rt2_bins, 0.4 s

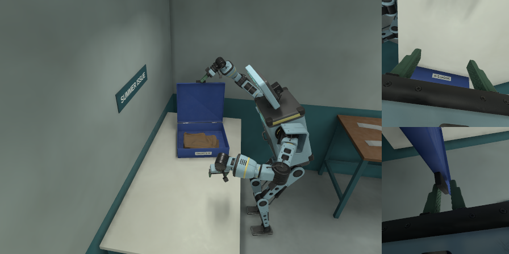R 566 -434 487, 71 7 -70, -2 100 8, 19. L 505 369 191, 0 -41 -91, 100 5 -2, 90. Base. Camera 706 1491 1292, -2 -83 -55, -100 2 1

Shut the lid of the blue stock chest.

0 127 161 129 106 126 129 212 128 128 128 128 128 128 47 128 128 128
